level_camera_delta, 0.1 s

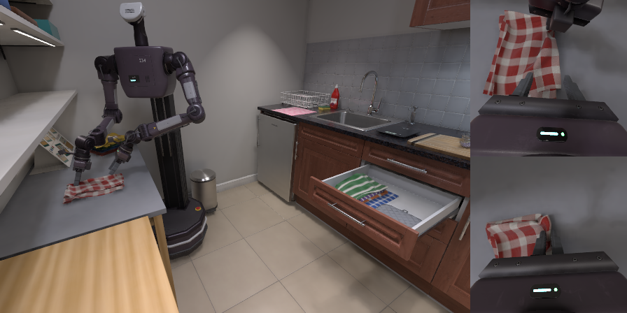R -813 555 1002, -25 91 -34, -47 19 86, 10. L -669 523 1081, -56 75 -35, -48 5 88, 63. Base. Camera 1356, -1 39 92, 100 2 0

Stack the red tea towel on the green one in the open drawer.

R500500500500500500495 L492512500500500500505 B500500500
